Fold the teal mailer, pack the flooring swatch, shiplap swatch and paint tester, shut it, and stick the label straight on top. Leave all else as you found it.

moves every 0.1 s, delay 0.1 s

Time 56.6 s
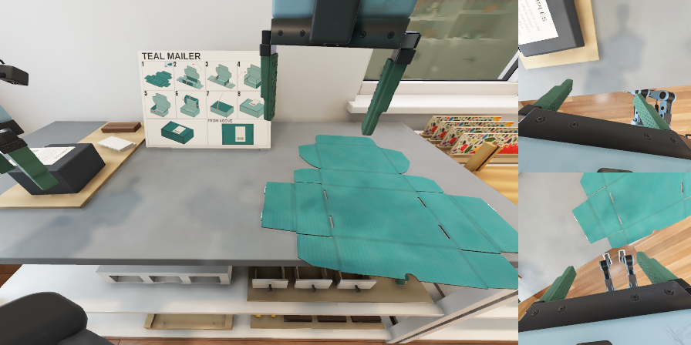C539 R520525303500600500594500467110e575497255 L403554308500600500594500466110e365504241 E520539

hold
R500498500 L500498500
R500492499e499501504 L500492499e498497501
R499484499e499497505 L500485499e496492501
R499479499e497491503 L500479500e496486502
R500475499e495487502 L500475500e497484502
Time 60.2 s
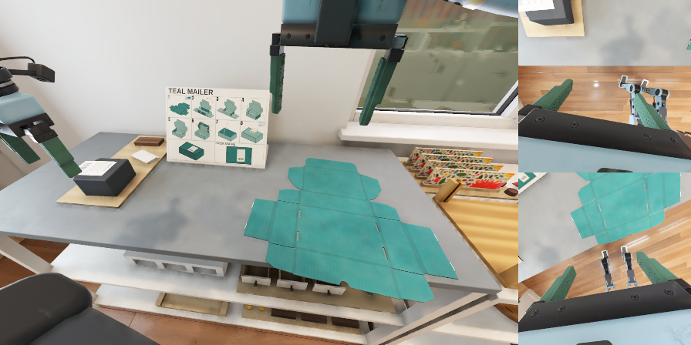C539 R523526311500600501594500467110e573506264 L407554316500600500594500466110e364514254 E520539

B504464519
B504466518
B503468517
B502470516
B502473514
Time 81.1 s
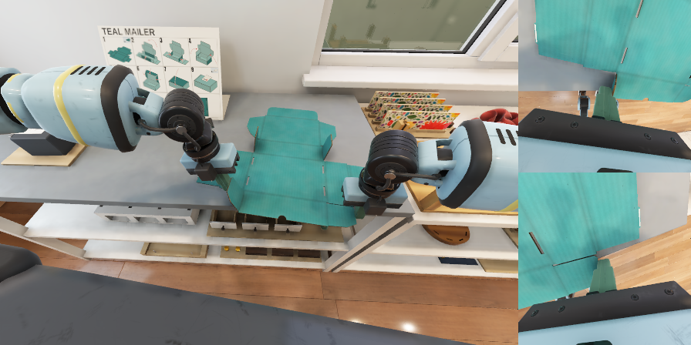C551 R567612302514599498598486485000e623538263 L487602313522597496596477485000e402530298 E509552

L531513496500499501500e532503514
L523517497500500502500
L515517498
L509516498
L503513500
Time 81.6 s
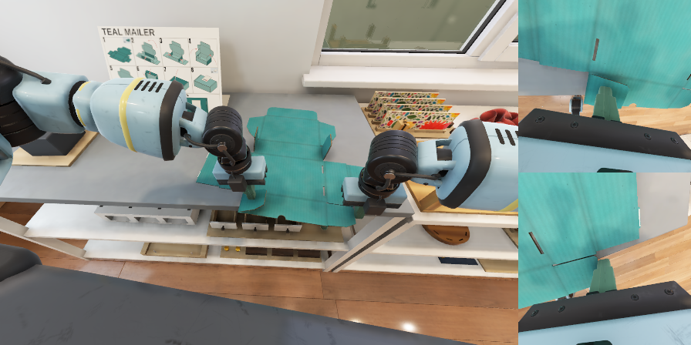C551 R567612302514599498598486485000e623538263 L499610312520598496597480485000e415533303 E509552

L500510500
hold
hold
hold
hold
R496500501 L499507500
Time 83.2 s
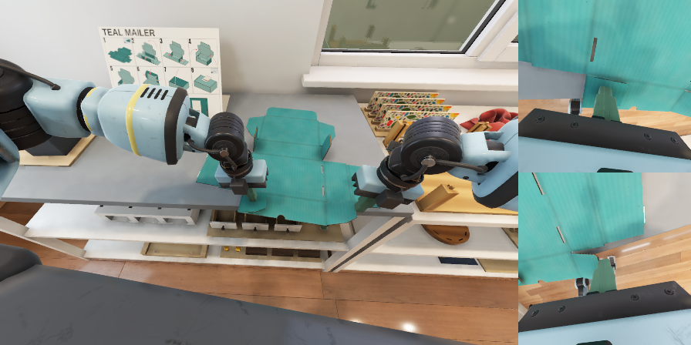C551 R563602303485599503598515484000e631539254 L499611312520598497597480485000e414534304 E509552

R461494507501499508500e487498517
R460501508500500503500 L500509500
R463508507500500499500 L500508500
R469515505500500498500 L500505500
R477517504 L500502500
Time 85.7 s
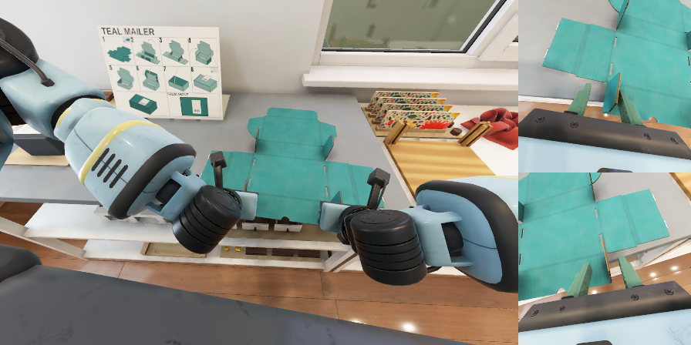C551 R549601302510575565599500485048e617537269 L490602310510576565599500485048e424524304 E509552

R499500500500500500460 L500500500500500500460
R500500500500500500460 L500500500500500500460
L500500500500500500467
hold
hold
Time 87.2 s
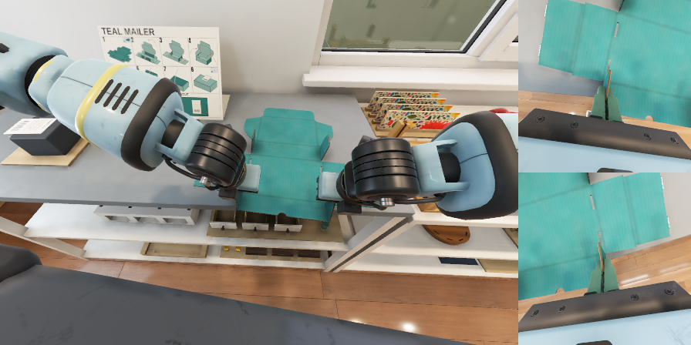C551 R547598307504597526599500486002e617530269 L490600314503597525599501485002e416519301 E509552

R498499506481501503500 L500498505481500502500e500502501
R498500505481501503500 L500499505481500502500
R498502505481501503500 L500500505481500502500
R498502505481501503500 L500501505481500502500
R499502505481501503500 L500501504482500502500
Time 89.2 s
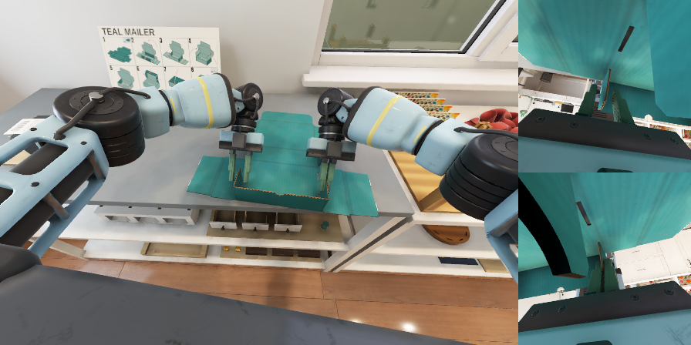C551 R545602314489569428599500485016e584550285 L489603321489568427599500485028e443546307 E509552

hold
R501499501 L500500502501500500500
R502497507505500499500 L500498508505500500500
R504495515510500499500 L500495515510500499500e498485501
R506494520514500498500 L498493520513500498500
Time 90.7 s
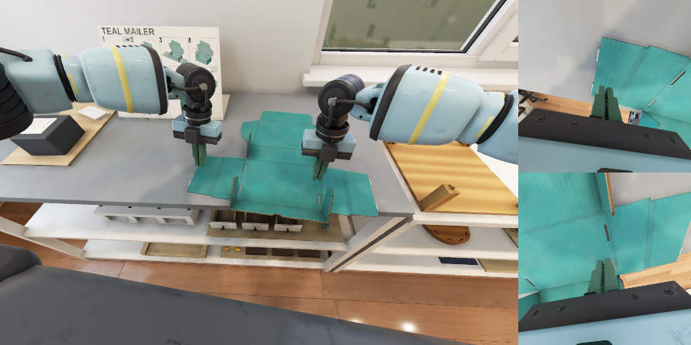C551 R541601324499599488599500485000e599533280 L456602335486596476598511485000e406528299 E509552

R495514500509500499500 L477514504514501501500
R498519501505500499500 L489519502514502499500
R499522500 L498521500513502499500
R500518500 L501518500508501499500
R500512500 L501512500
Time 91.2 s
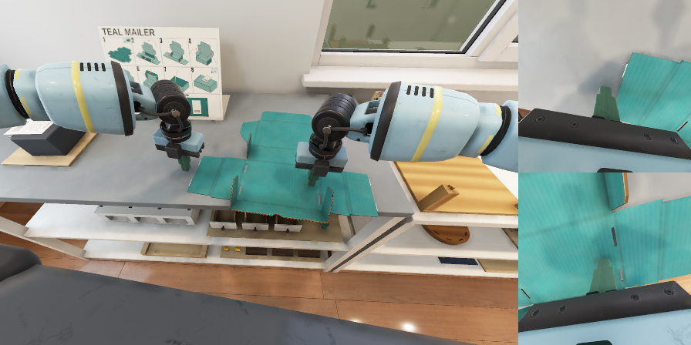C551 R539610324500600500599500485000e600537280 L448611337486599501598514485000e396530295 E509552

R500506500 L500506500
hold
hold
R500506499 L505502500
R500507500 L509502500
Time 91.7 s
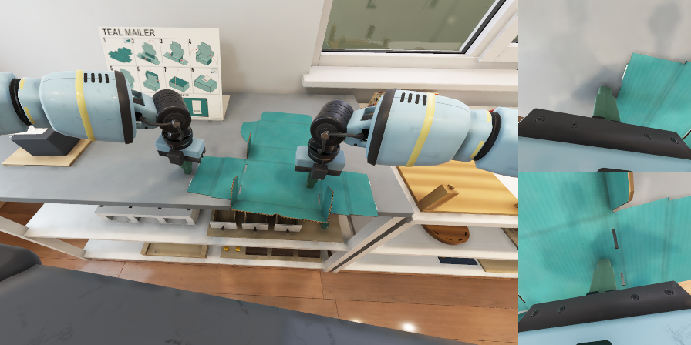C551 R539611325500600500599500485000e600538281 L449613337486599502598514485000e397531295 E509552

R500508500 L513502500
R500509500 L512502500e509497505
L508499501
L504496501500499498500
L503492501499499493500
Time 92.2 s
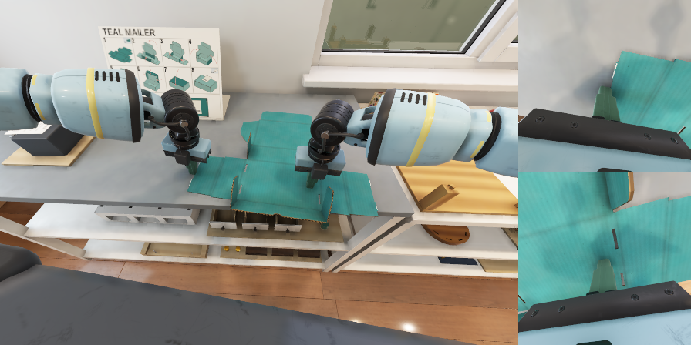C551 R539611325500600500599500485000e600538281 L452612337486599502598514486000e400529297 E509552

L504489501498500488500
L507486501498500484500
L510484500498500482500
L514484499497500481500
L519486499497501481500
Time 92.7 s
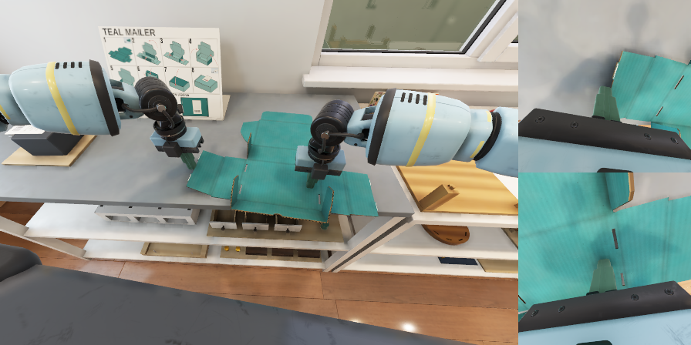C551 R540611325500600500599500485000e600538281 L455605336513599498598487486000e390531291 E509552

L526490498498501482500
L532495497498500485500
L531498497498500491500e506503505
L527496497e510496507
L526487497500500502500
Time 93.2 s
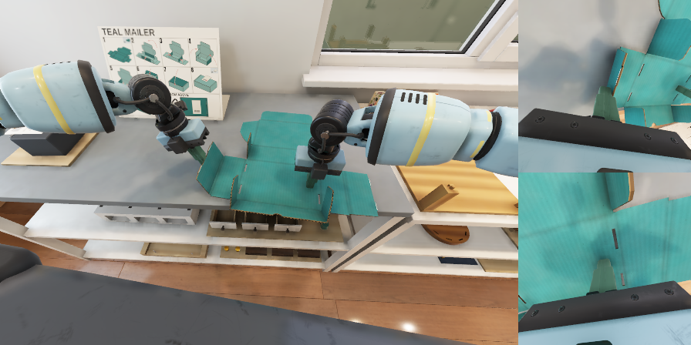C551 R539611325500600500599500485000e600538281 L468601334533594495593467486000e390533291 E509552

L528479497501500507500
L532478496501500509500
L535482496501500509500
L537489495501500511500e545481517
L537495495502500512500e549481515
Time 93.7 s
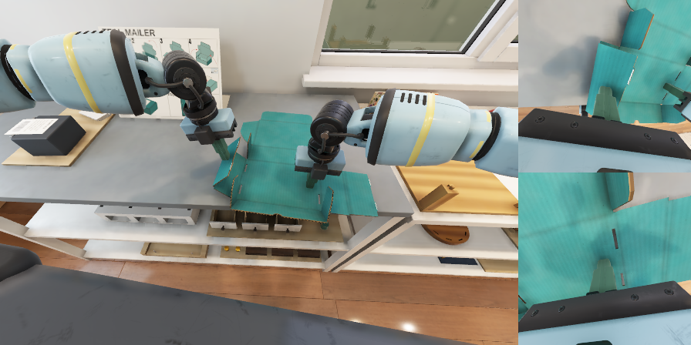C551 R539611325500600500599500485000e600538281 L485591332517599497598483486000e408523300 E509552

L530501497501500510500
L519502498501500507500
L502494501
L490483503500500499500
L484478504499500496500
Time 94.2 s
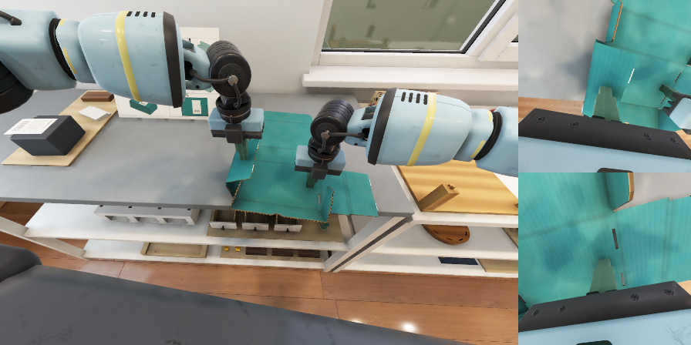C551 R539611325500600500599500485000e599538281 L491587331506600499599493486000e418518302 E509552

R501508499 L485479503
R507498499 L495481501500500501500
R517487498 L507488500500500504500
R530481497500500499500 L516506498500500505500
R540484494499499498500e526486484 L519525497501500505500e527505509
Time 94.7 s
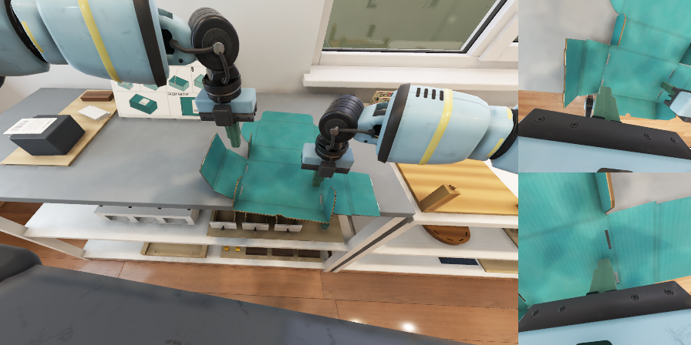C551 R546606324501600500599499485000e605535277 L491581331504600499599496486000e418516301 E509552

R546491493499499496500 L517537498501500504500e525511509
R550496493499500495500 L513541499501500503500e520515508
R551499493499500495500 L506543499e513519507
R551499493499500495500 L502542500500500500500e507522506
R549500492499500495500 L500537500e504520505
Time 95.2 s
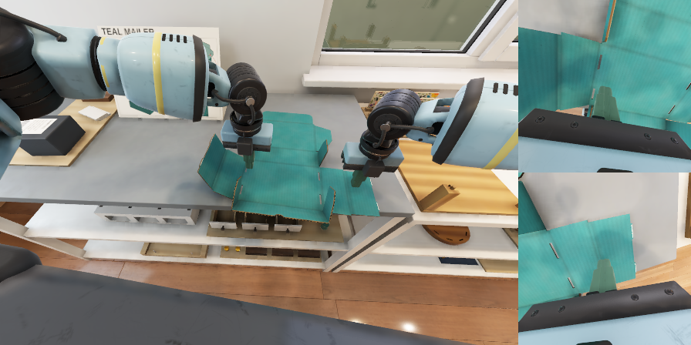C551 R574604320509600499599491486000e620531266 L496603330499600500599500486000e427524305 E509552

R546502493499500496500 L499529500e503515503
R532510495499500497500 L500516500
R516518497 L500506500
R505518499500500499500 L500505500
R501515500 L499510500
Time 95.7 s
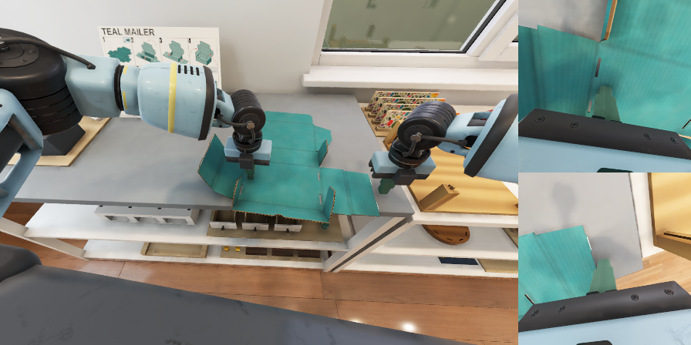C551 R588610318513599498598487486000e626534260 L496612330500600500599500486000e428529306 E509552

R499508500 L500507500
hold
hold
R495502501 L500506500
R491502502 L500507500
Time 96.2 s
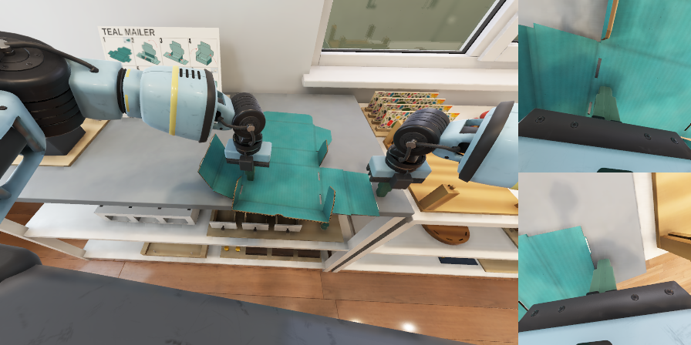C551 R588611318514599498598486486000e625535261 L496612330500600500599500486000e429530306 E509552

R489502503500499500500 L500508501
R489501503 L500509501
R492499503
R493496502500499502500
R494492502501499507500
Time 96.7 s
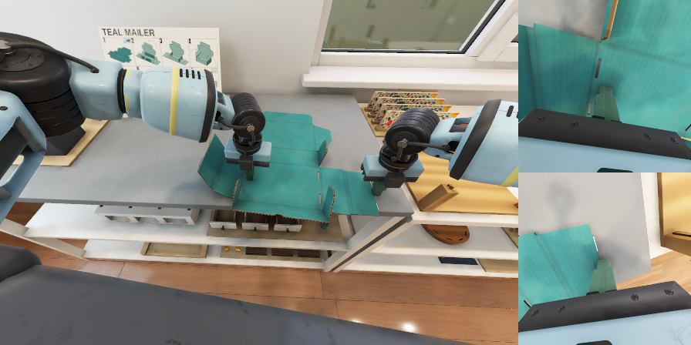C551 R585611319515599498598485486000e623535263 L496612331500600500599500486000e428530306 E509552

R493489502501499513500
R491487503502500517500
R488484503503500519500
R484484503503499520500
R479487504503499520500
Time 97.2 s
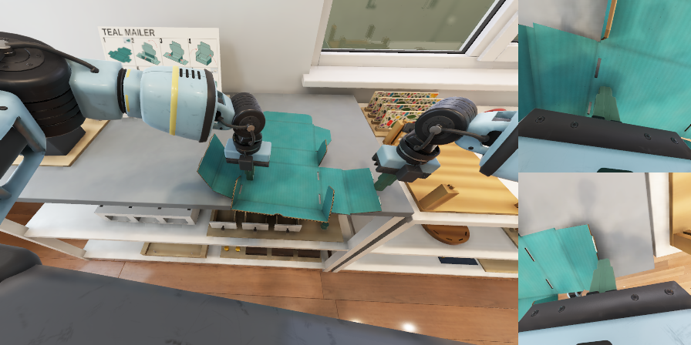C551 R582603319487599502598513487000e630536255 L496612331499600500599501486000e428530306 E509552

R472492505503500518500
R469496505502500515500e499505502
R467499505501499510500e495501507 L500510499
R469500505500499504500
R470495505499499498500
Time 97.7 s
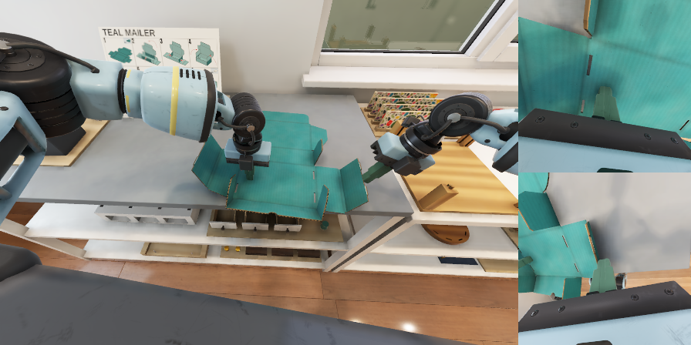C551 R569599321467594504593533488000e630537256 L496613331500600500599500486000e429530306 E509552

R472480505499500494500
R469477506499500491500
R465482506499500490500
R463489507499500489500
R464495506498500488500e461483528
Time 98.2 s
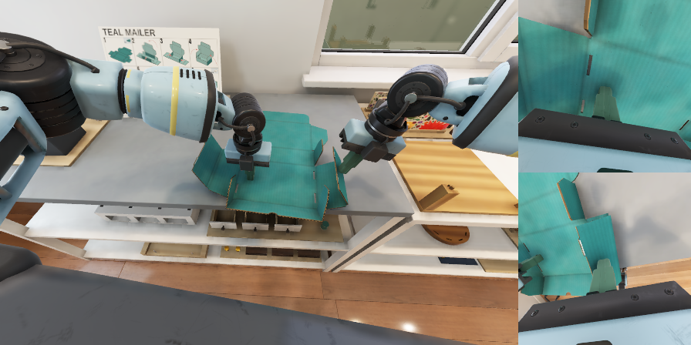C551 R552590323483599502598517487000e616529269 L496613331500600500599500486000e429530306 E509552

R471499505498500490500
R481501504499500493500
R497494502500500498500
R511484500500500502500
R517478499500500503500
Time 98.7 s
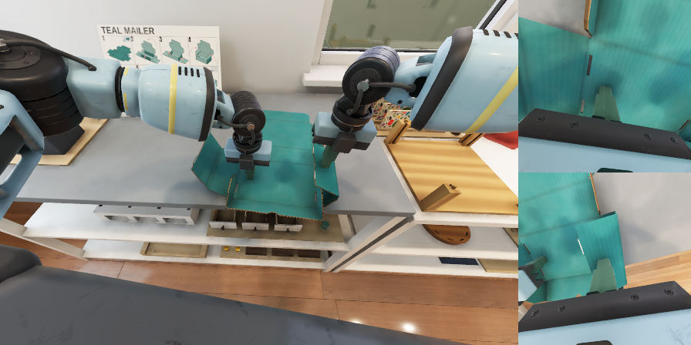C551 R545585324493600501599507487000e608523274 L496611330500600500599500486000e429529306 E509552

R516477499500500503510 L501507500
R511476502500500500500 L502497503
R508477507498500497517 L504482507e503489499
R504490518492499496500 L506464512500499500500e505480497
R502504528487499497508 L506456514500499500513
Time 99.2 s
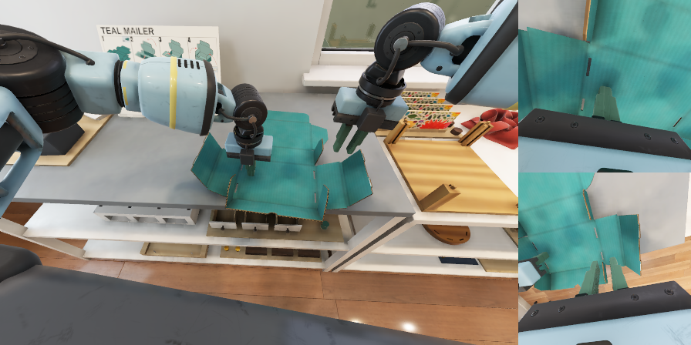C551 R551575327494600496599506487020e607520273 L498604334500600500599500486000e430526306 E509552

R500514528486500499500 L502465515
R499514525488500499500 L499474517
R499513522490500499506 L498478517500500500522
R499510518492500500500 L498484518
R500508514494500500500 L496491520499500500500
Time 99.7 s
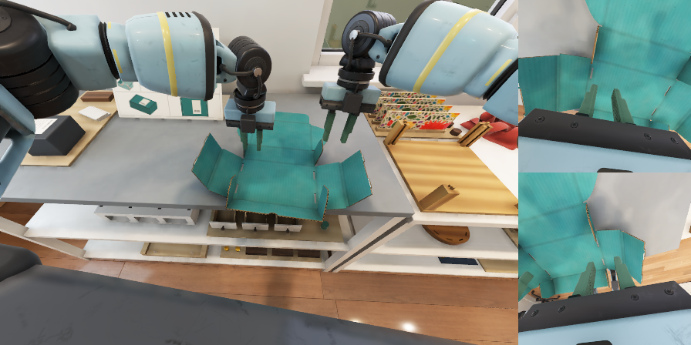C551 R551581341495596474599502486034e585528285 L498589343500600499599500486035e432522305 E509552

R500507512495499499500 L495496520
R500507511495499499500 L495496520499499500500
R499505508496500500500 L497497522498499501503
L500502525495500501500
R501501502 L502505523494500501500
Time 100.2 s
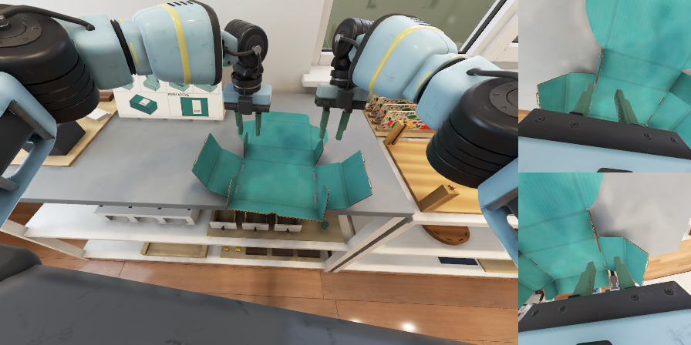C551 R550584345495594466599501487034e568534288 L496588355499600494599500487038e441526306 E509552

R501501501 L502504513
hold
hold
hold
L496514500500501500497
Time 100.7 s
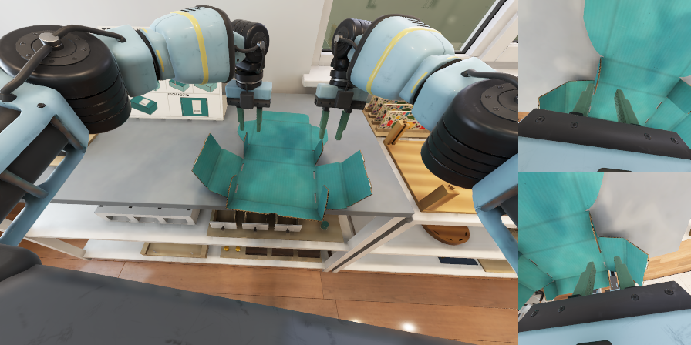C551 R550584345495594466599500487034e568534288 L497589358498600491599500487038e446528306 E509552

L492527500500501500496
L490532500
L490529499
L494518499
hold
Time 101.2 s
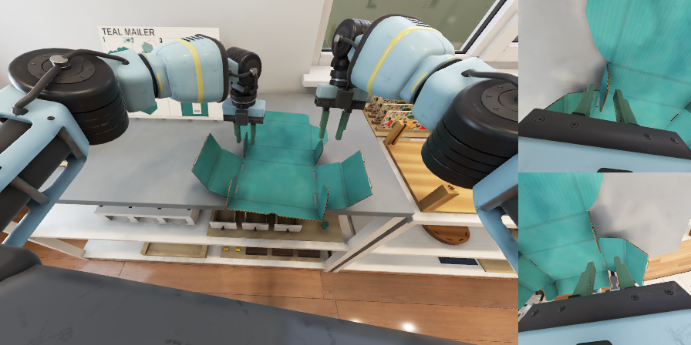C551 R550584345495594466599500487034e568534288 L492603358498600491599500486034e441535307 E509552

hold
L500499500500500500466
hold
hold
hold
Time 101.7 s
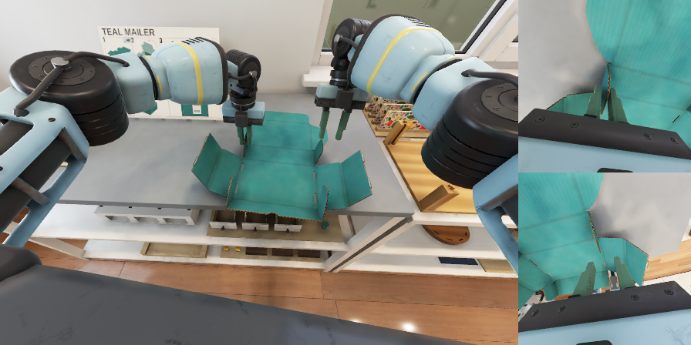C551 R550584345495594466599500487034e568534288 L492602358498600491599500486003e441535307 E509552

hold
hold
L500500500501500500500
L497499498507500499500e485487500
L495497496513500498500
L497497494515500498500
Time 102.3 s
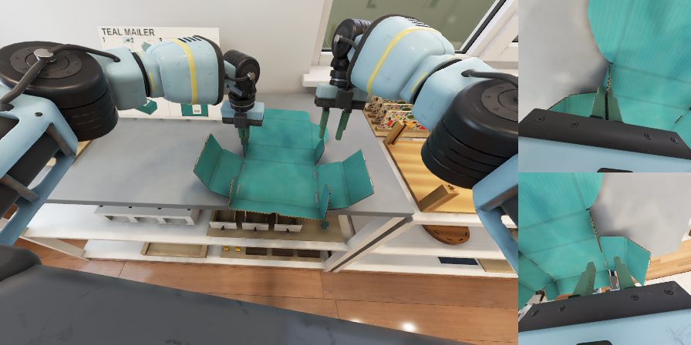C551 R550584345495594466599501487034e568534288 L491602357500600501599500486002e435530306 E509552

L500497493516500498500
L502497492516500498500
R501501500 L503497492516500498500
R500506497 L503498492516501498500
R499514494500500500495 L502499493516501497500
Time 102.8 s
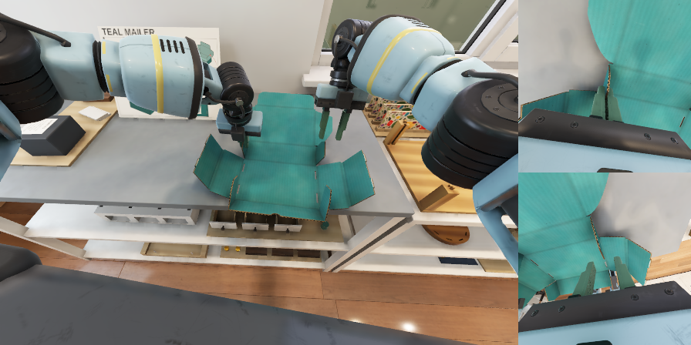C551 R550585345495594466599500487034e570534288 L492600353503595530599501486002e425522304 E509552

R498523490 L502500492516500497500
R497529486 L502500492516500498500
R497526488500501500500 L502500492517500498500
R498518492 L502500493515500498500
R499508496 L501500496509500498500
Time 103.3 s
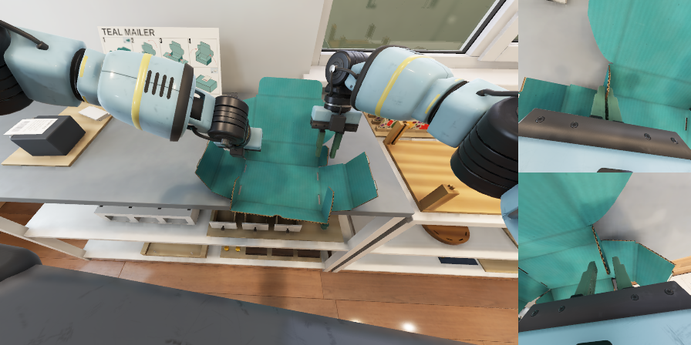C551 R549598339495594466599500486029e581538287 L493600348507582557599501486002e421519303 E509552

hold
hold
R500500500500500500471
hold
hold
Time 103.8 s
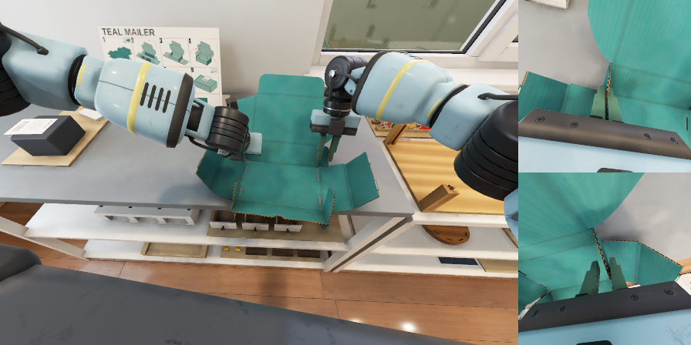C551 R549598339495594466599500486005e581539287 L493600348508581558599500486002e421520303 E509552

hold
L500500500501499500526
hold
hold
R500501500500500500500
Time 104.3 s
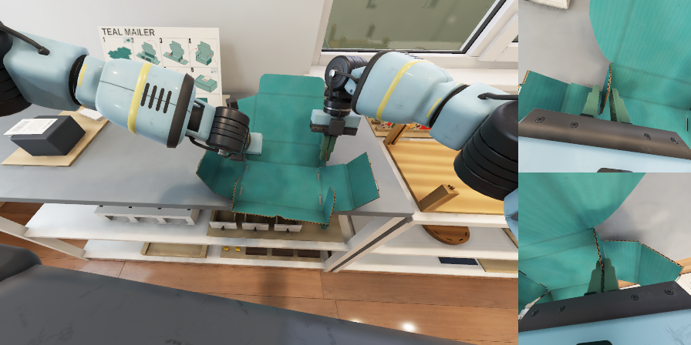C551 R549598339495594466599500486002e581539287 L493600348508580559599500487028e421520303 E509552

hold
hold
hold
L499487491
L497475481500500500503e493479492
L496475478497496498500
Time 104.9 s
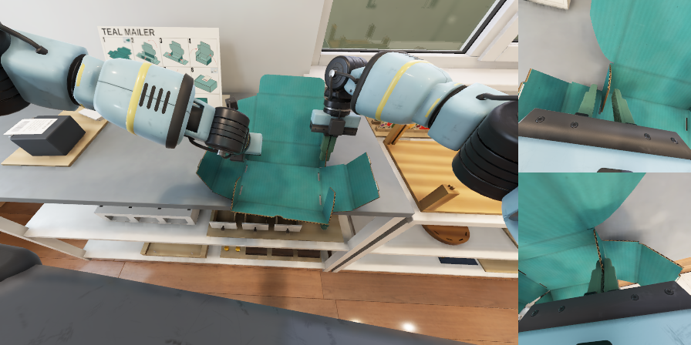C551 R549598339495594465599500486002e581539287 L493596345508580559599500486029e420515301 E509552

R500500500502500499500 L496482480493491496500
R500501499508500498500 L497487484491488495500
R500503496514500498500e533483490 L497491486490487495500
R500503494517500498500e536483487 L498492486489486495500
R499503493518500498500e532485487 L498491486489486495500
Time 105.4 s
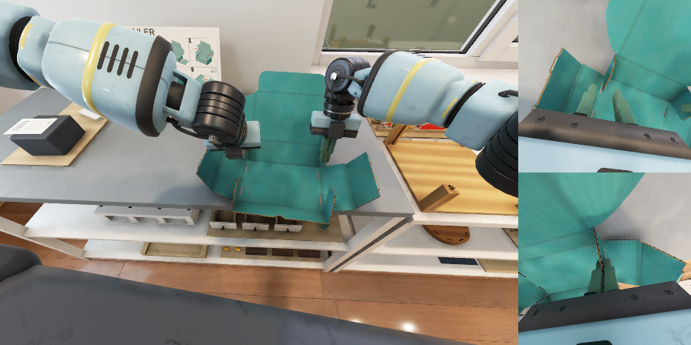C551 R549599337498598482599500486002e592534283 L490587334504588547599491509031e417511299 E509552

R499504493517499497500e528488486 L497491486489486494500
R499504493517499497500e523490488 L496492486489485494500
R499504494517500497500e519491489 L497492486489485495500
R499505494517500497500e517492490 L498492485489486495505
R499505495517499497500e513492491 L498495488491485495500
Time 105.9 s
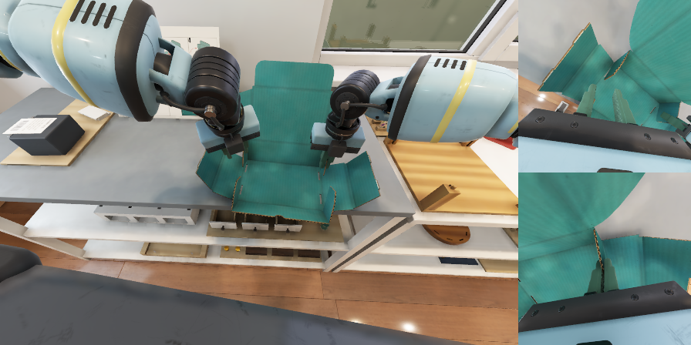C551 R548600333502599512599500486002e604528277 L489583327503595530592486536032e414510297 E509552

R499507494517499497500 L499500491493484496507
R500506495517500497500 L499502493494483498500
R500506495517500497500 L500503493495482499507
R500507496517500497500 L500505493495482498500
R499507496517500497500 L500505494495482498507e503499501
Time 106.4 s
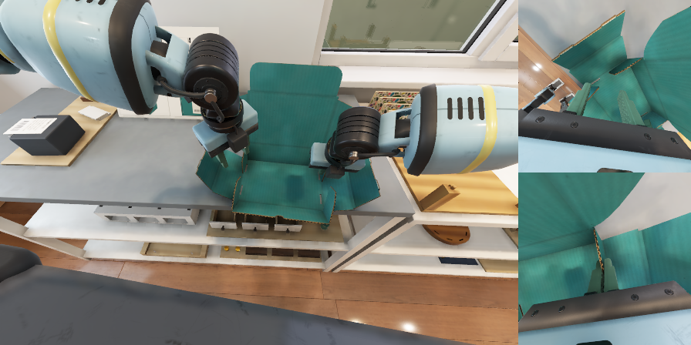C551 R548604330506590543599500486002e609527274 L488583322500598519575487565050e415510298 E509552

R499505498511500498500 L499504494495482498500e505499501
L500503494495483498507e503500501
L500504494495483498500e502502501
L500504494495482498508e502502501
L501504493495482498500e501502501
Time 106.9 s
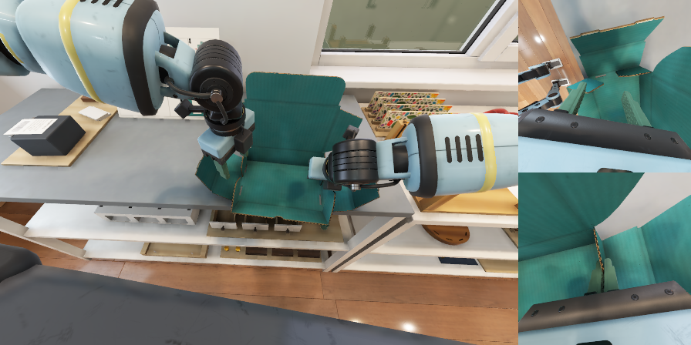C551 R548605329507585553599500486002e609528274 L488585319499600510548492587071e416511298 E509552

L501504494495482498507e501502501
L500505494495483499500
L500506494495484499500
L500515496497488499500
L500524499498494499500
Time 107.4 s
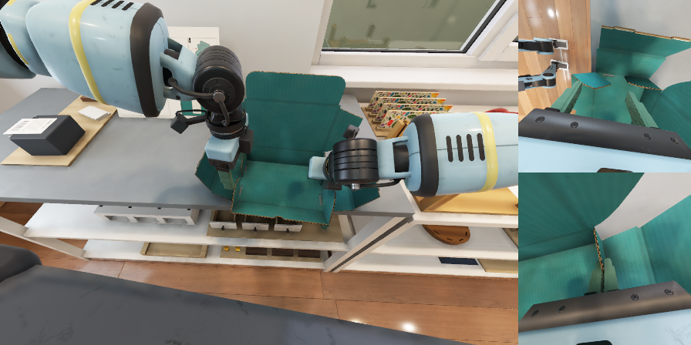C551 R548605330507584553599500486002e609528274 L489588315500600501517499599079e416513299 E509552

L501518506
L502506514
L501503519
L501505522
L501507523e508503503
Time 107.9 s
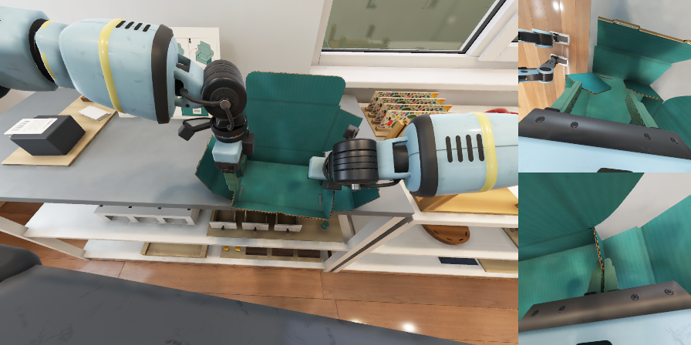C551 R548605330507584553599500486002e609528274 L489593321501600498514502599080e418517301 E509552

L501510521
L500511518
L500512513502500500497
L500512508
L500511503
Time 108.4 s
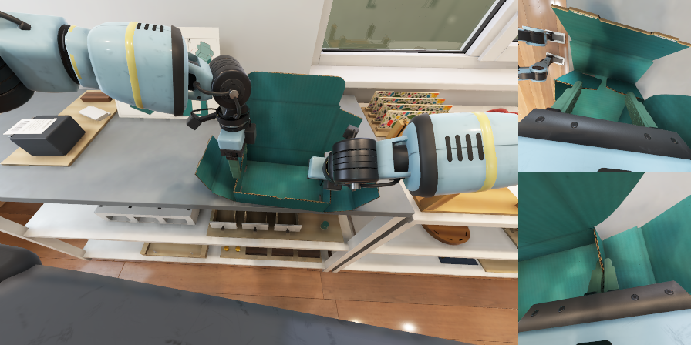C551 R548605329507585553599500486002e609528274 L490596331501600499514501599076e421519303 E509552

hold
hold
hold
R500500500500500500500 L499508498
hold
R500500501
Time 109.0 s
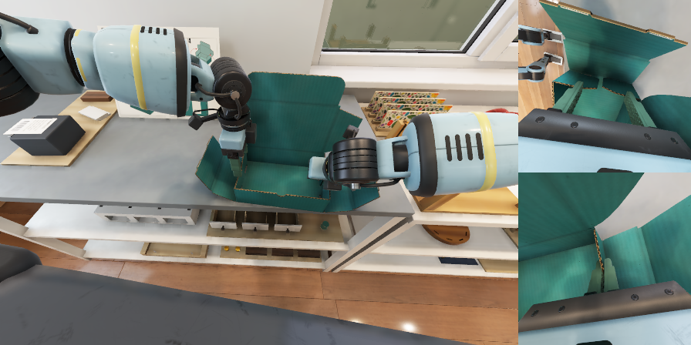C551 R548605329507585552599500486002e609528274 L490596331501600499514501599075e421520303 E509552

hold
R500500501500500500522
hold
hold
hold
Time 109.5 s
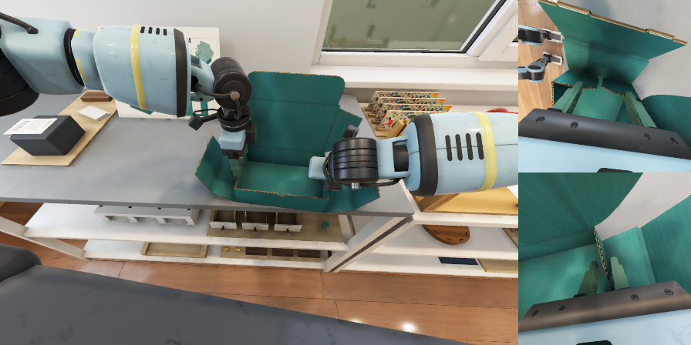C551 R548605329507585552599500486024e609528274 L490596331501600500514500599076e421520303 E509552

R500496498501500499500
R498485492502500499500
R497474485
R498466480
R502461484500500501503
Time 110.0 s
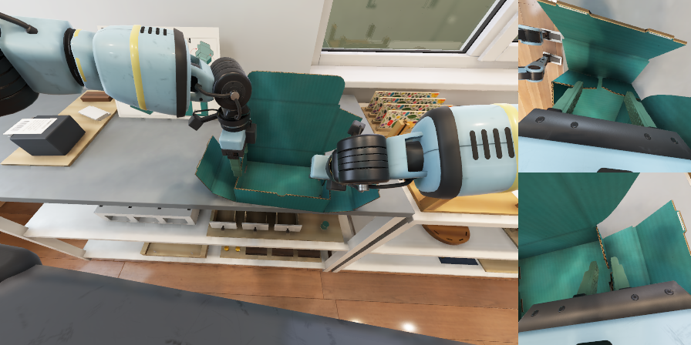C551 R547595323508584554599500486024e611522271 L490596331501600500514500599076e421520303 E509552

R512463501500500502500
R522469517500499503503e519486479
R530474522500499504500 L499508498
R535481518501500504500
R542492507501500505500
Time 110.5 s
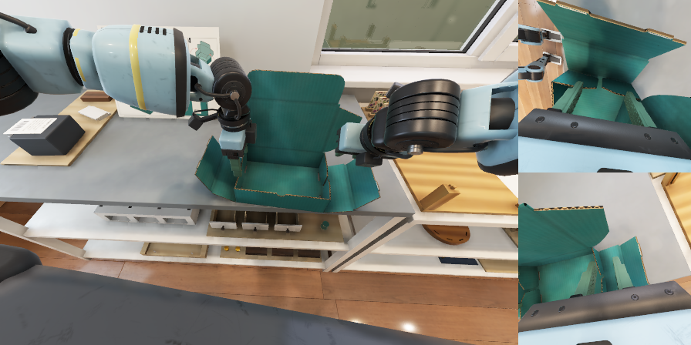C551 R559579329502584555599506487030e622517260 L490596331501600500513500599076e421519303 E509552

R547502497501500506500
R548509493501500507500e533518459
R543516494501500508506e527517461
R532527496501500508500
R519536497501500507511
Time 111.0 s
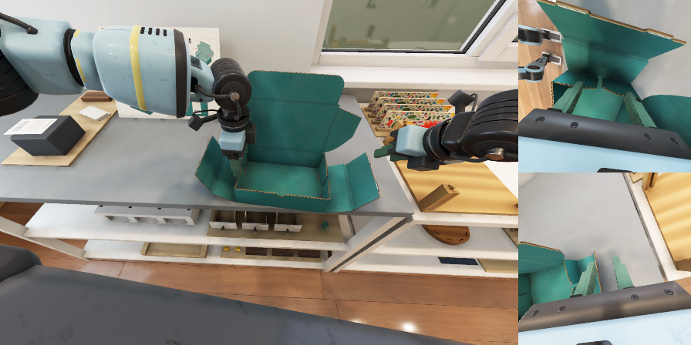C551 R582585327491582556597520487036e638526240 L490596331501600500513500599076e421519303 E509552

R509537499501500506500
R503530500500500504500
R501517500
hold
hold
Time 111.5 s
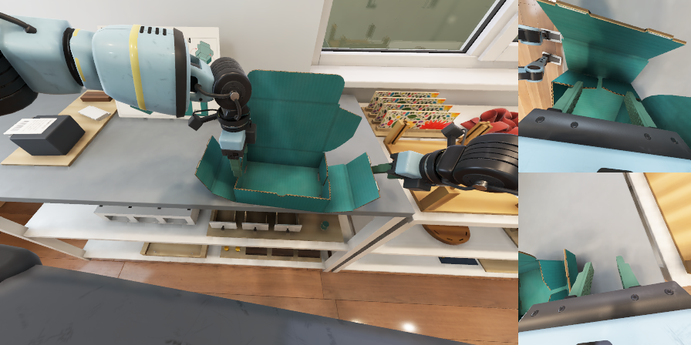C551 R585598327485581557596526487042e640533238 L490596331501600500513500599076e421519303 E509552

R487494502500500500509
R474489504500500500518
R469486505e488489521
R468486505
R463483506
